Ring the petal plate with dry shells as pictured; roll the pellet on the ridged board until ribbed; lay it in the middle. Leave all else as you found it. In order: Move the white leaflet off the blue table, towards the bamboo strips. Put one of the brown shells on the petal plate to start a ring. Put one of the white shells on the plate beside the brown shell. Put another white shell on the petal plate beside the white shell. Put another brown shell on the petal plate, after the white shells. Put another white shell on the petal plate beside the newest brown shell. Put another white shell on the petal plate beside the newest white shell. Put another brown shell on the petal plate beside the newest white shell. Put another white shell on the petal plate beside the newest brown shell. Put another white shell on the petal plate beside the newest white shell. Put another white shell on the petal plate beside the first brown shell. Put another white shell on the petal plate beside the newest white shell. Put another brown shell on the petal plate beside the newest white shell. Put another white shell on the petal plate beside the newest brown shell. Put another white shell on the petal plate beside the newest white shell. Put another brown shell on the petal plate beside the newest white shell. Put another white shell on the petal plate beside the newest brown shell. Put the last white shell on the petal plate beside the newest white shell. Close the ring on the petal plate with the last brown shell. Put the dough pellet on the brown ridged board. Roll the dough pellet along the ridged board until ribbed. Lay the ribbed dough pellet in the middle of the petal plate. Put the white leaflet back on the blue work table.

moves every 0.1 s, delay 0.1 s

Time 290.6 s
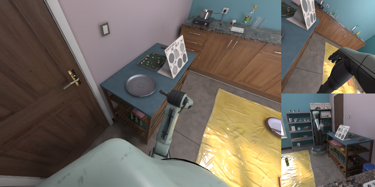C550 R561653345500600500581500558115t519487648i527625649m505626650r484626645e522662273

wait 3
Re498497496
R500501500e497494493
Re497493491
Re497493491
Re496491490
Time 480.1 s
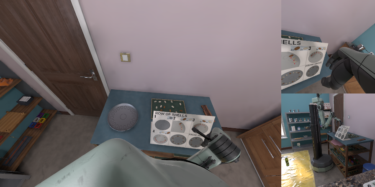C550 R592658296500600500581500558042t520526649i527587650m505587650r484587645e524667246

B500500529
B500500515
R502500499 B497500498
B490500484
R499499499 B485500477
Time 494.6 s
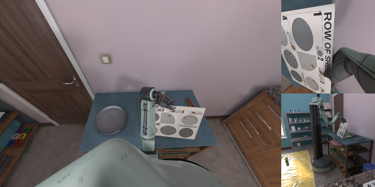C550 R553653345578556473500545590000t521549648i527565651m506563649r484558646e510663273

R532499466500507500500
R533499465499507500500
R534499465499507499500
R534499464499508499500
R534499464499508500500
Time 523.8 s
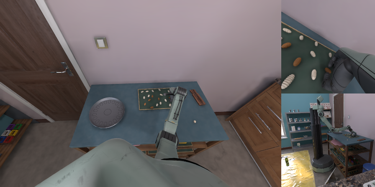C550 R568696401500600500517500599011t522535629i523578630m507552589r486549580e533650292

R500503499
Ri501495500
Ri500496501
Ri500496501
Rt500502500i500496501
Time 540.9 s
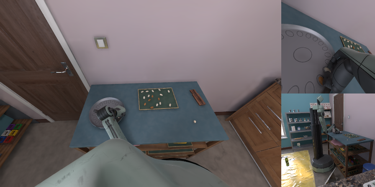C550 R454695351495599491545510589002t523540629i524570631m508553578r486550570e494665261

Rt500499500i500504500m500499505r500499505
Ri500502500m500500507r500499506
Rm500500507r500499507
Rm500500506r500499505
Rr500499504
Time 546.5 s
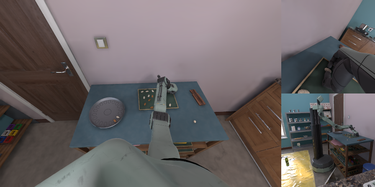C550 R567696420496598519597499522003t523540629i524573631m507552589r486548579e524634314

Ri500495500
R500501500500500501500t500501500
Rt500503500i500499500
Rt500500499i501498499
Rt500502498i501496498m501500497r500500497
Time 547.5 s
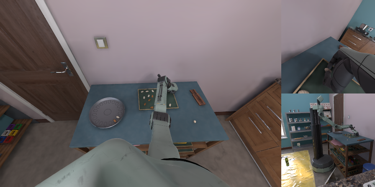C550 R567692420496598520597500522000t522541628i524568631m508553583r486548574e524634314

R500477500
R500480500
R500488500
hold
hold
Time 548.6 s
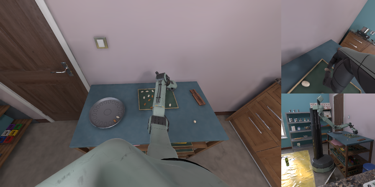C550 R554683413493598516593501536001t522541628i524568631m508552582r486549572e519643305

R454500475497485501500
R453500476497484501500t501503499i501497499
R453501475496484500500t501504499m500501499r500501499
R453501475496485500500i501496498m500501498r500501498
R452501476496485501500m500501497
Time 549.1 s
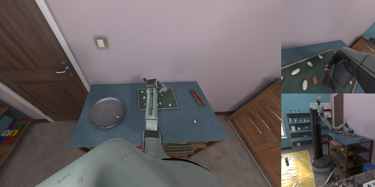C550 R528683399490599508579503561000t523542628i525569631m508553581r486550571e511654291

R452500476496485500500r500501498
R453500475497484500500m500500498
R453500475497484500500
R452500476496485500500
R452500476496485500500
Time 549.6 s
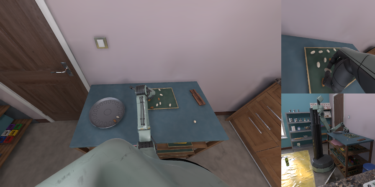C550 R505683386490599501561505579000t523542629i525568631m508554578r486551570e504660280

R452501476497485500500
R452501475497485499500
R452500476497484499500
R452500475497484499500
R452501476497485499500
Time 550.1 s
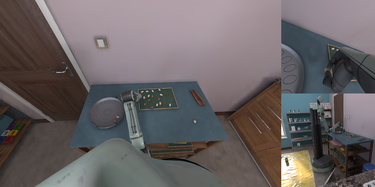C550 R479683372494600493535509593000t523542629i525568631m508553578r486551570e498662272

R455504478497486499500
R460509479497487499500
R469512484498490500500
R480514490499494500500
R491517495499497500500
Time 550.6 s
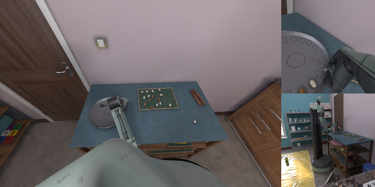C550 R458687361499599489514511598000t523542629i525568631m508553578r486551570e495663267

R497519499t500502499i500497498
R500516500m500500502r500499501
R501510500i500498499
R500505500t500501500i500499500m500500501
Rt501500500i501500500m500500499r500501499
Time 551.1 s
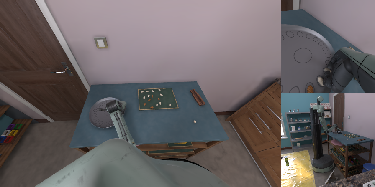C550 R457695360499599488512512599000t523541628i524569631m508553580r486550570e495664265

Rt500499500i500501500r500501499
Rt500499500
Rt500498500i500502500
Rt500496500i500503500
Rt500497500i500505500m500500502r500499503
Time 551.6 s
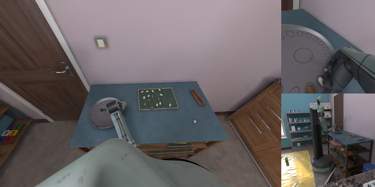C550 R457695360499599488512512599003t523540629i525570631m508553579r486551570e496664265

Rt499499500i499504499m500499506r500498506
Rm500500507r500499506
Rm499500507r500499506
Rm499500505r500499504
Rm500500503r500499503
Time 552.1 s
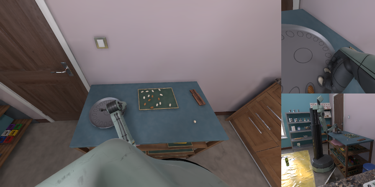C550 R457695360499599488512512599007t522538629i524575630m508553586r486549577e496664265

Ri500499500m500500502
Rr500500501
R500499500
R500495500m500500501
R500490500
R500483500
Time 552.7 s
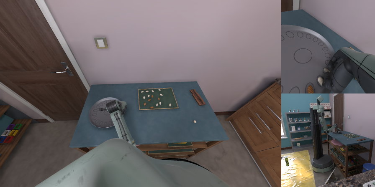C550 R457693360499599488512512599006t522538629i524574630m508553589r486548579e495664266

R502477500
R509477502500499500500
R518480504500497500500t500498500i499502500
R529484506501496500500t500495500i499505500
R539488508501494500500
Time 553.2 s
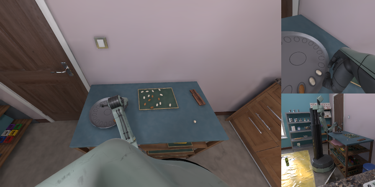C550 R464682362499599489508511599009t522536629i523576631m508553590r486548579e497663269

R544493509501493500500
R546498510501493500500i500501500
R546500510501494499500
R546500510501494499500
R546500510502493500500
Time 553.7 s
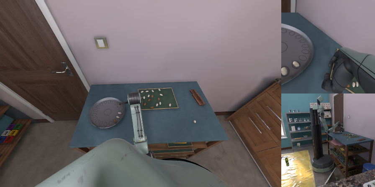C550 R490680368500600491495509599013t522533629i523579631m508553590r486548579e505664270

R546500510502493500500
R546500509501494500500
R545500510502494500500
R543500510502494500500
R539500508501494499500
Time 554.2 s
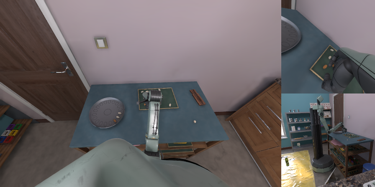C550 R517680374501600494481506598013t522533629i523579631m508553590r486548579e514662273

R529500505501496499500
R519499504501498500500
R509500502
hold
hold
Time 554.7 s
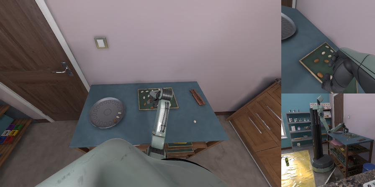C550 R524680375501600495478505597013t522533629i523579631m508553590r486548579e518661276

hold
R499514500
R499529500
R499533500
R499527500
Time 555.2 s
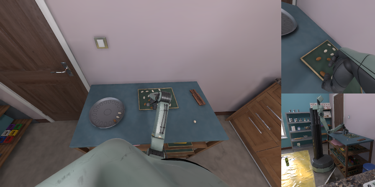C550 R524691376501600495478505597014t522533629i523579631m508553590r486548579e517663272

R500519500
R500511500
hold
hold
R500502500t500501501i500498500
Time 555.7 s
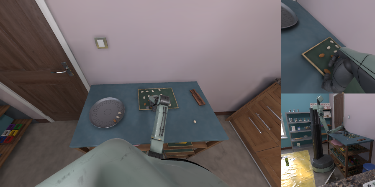C550 R524695376501600495478505597013t522533628i523579631m508553590r486548579e517663271

Rt500504501i500495500
hold
Rt501504500i501495500
Ri501495500
Ri501495500
Rt500502501i500495500
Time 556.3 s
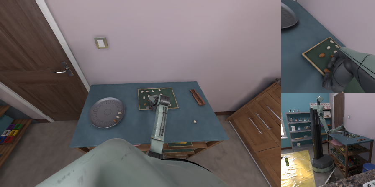C550 R524695376501600495478505597006t522537628i524572631m508553590r486548579e517663271

Rt500503501
Rt500503501
Rt500504501i500499500
Rt500504500
Rt500499501
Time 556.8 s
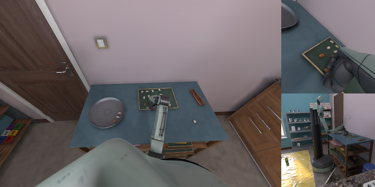C550 R524695376501600495478505597001t522541628i524569631m508553590r486548579e517663271

Rt501501499i501497498m500500499r500500499
Rt501502499i501495498m500499496r500500496
Ri501496498
R500497499i501495498m500500496r500500496
R500491499m500500496r500500497
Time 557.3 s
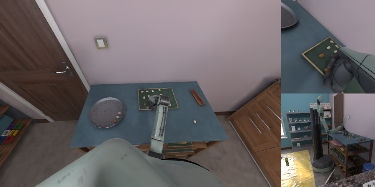C550 R523695376501600495478505597000t522540628i525568631m508552586r486549575e517663270

R500483500t500504499m500500496r500500497
R500477500i500497498m500500496r500501497
R500477500
R500481500m500500497r500501497
R500489501
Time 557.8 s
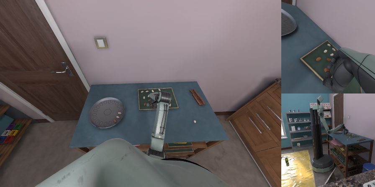C550 R523684375501600495478505597001t522540629i524568631m508552580r486550571e517662274

R500496501m500501498r500501498
hold
hold
R490499499
R478499498499500500500
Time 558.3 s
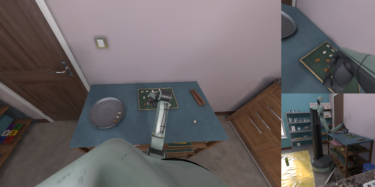C550 R520683375501600495478505597001t522540629i524568631m508553578r486551569e517662274

R465499496
R454500496499500499500
R448500496
R446500495499499500500
R447500495
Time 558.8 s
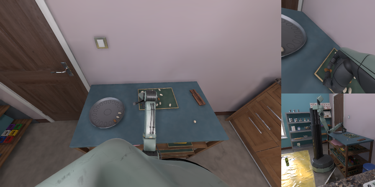C550 R497683373502600493478507597001t522540629i524568631m508553578r486551569e509663272

R447500495499500500500
R446500495498500500500
R446501496
R449505496499500501500
R455508496
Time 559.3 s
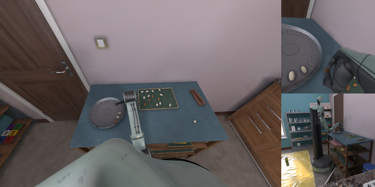C550 R467684370503600491478510597001t522540629i524568631m508553578r486551569e499662273

R466511497
R478514498500500500500
R490517499
R498519500
R501516500
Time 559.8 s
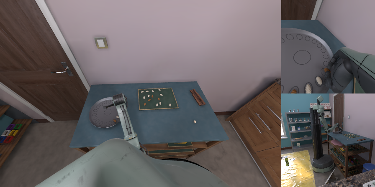C550 R456692369503599490478510597001t522540629i524568631m508553578r486551569e496662272

R501510500t500503498i500498499
R500505500t500501500i500499500
Rt500499500i500501500
hold
Rt500498500i500501500
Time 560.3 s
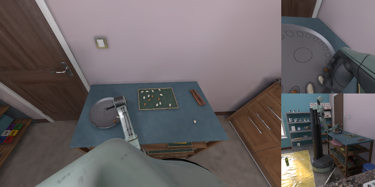C550 R456695370503600490478510597002t522540629i524569631m508553578r486551569e496662271

Rt500498500i500502500
Rt500497500i499506500m500499505r500499504
Rt500499500i499505500m500500507r500499506
Rm500499508r500499507
Rt500501500m500500506r500499506
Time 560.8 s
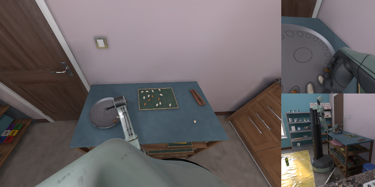C550 R456695370503600490478510597006t522538629i524574631m508552586r486549576e496662271

Rr500499504
Rm500500503r500499503
hold
hold
R500495500
R500489500
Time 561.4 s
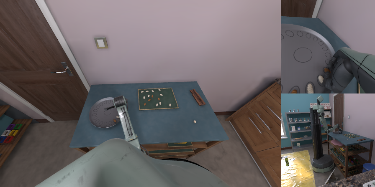C550 R457695369503600490478510597006t522538629i524574631m508552589r486548579e496662271

R500482500
R501477500
R509476504500502500500
R519479508500505500500t500498500i500502500
R531484513500508500500t500497500i499503500
